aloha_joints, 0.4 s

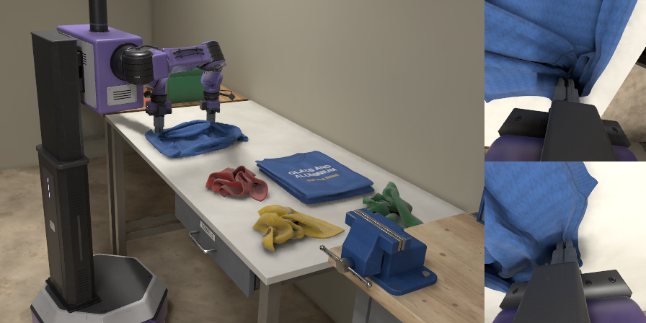R joints 94 -1 55 64 -49 -72 -84, 542 20 816, 0 0 -100, 31 95 0, 5. L joints 49 35 100 127 -84 -120 27, 311 57 826, 0 0 -100, -99 17 0, 6. Torso joints 754. Base. Camera -749 -1788 1546, 59 72 -37, 79 -62 5
[0.862, 0.615, 1.747, 2.209, -1.463, -2.092, 0.474, 0.06, 1.646, -0.011, 0.965, 1.115, -0.853, -1.262, -1.471, 0.05, 0.754, 0.000, 0.000, 0.000]

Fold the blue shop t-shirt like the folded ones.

[0.898, 0.615, 1.750, 2.225, -1.412, -2.112, 0.500, 0.08, 1.678, 0.001, 0.968, 1.137, -0.824, -1.288, -1.449, 0.07, 0.754, 0.000, 0.000, 0.000]
